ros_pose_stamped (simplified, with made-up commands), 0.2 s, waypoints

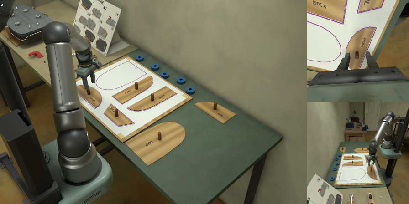R 350 426 93, 0 1 -100, -92 -38 -1, 47. Base. Camera -247 -821 1119, 48 59 -65, 76 -65 -3
pose: {position: {x: 0.3503, y: 0.4260, z: 0.0934}, orientation: {x: -0.831, y: 0.556, z: 0.000, w: 0.004}}
gripper: {position: 0.0469}
base: {forward: 0.0000, left: 0.0000, turn_left: 0.000}

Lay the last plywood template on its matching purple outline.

pose: {position: {x: 0.3666, y: 0.3127, z: 0.1029}, orientation: {x: -0.805, y: 0.593, z: 0.000, w: 0.001}}
gripper: {position: 0.0561}
base: {forward: -0.0001, left: 0.0005, turn_left: 0.000}
